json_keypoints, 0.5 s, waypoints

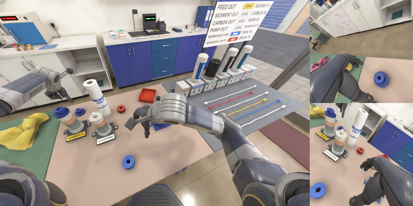R 358 61 1091, -9 16 -98, 85 52 1, 83, tips 15 -2 125, 23 96 125, 6 96 125, -10 40 66, -21 39 60. L 590 565 1037, 2 -5 -100, -44 -90 4, 86, tips 15 4 124, 24 -97 126, 7 -97 125, -10 -41 66, -21 -39 59. Base. Head 0 46. Camera 115 2 1493, 70 0 -72, 0 -100 0
{"right": {"points": [368.9, 41.8, 1208.9, 314.1, 34.0, 1090.6, 401.9, 87.7, 1091.2], "thumb": [15.0, -2.3, 124.5], "index": [23.4, 95.6, 125.3], "middle": [6.5, 95.6, 125.3], "ring": [-9.8, 40.4, 66.2], "little": [-21.2, 39.0, 59.5]}, "left": {"points": [587.7, 571.3, 1157.1, 567.0, 517.8, 1039.2, 613.5, 612.8, 1035.4], "thumb": [15.1, 3.7, 124.4], "index": [24.1, -97.1, 125.7], "middle": [6.7, -97.1, 125.4], "ring": [-9.8, -40.7, 65.6], "little": [-21.0, -39.2, 59.4]}, "base": [0.0, 0.0, 0.000], "head": [0.001, 0.799]}

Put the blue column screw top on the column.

{"right": {"points": [368.6, 42.0, 1209.0, 313.7, 34.2, 1090.7, 401.7, 88.0, 1091.3], "thumb": [15.1, -2.2, 124.5], "index": [23.3, 95.6, 125.3], "middle": [6.4, 95.8, 125.3], "ring": [-9.8, 40.4, 66.4], "little": [-20.8, 39.1, 58.9]}, "left": {"points": [612.0, 574.2, 1063.2, 594.6, 524.6, 943.0, 628.7, 625.2, 943.4], "thumb": [14.9, 3.6, 124.4], "index": [24.0, -97.6, 125.6], "middle": [6.6, -97.3, 125.4], "ring": [-9.8, -40.7, 65.8], "little": [-21.4, -39.2, 58.6]}, "base": [0.0, -0.1, 0.000]}
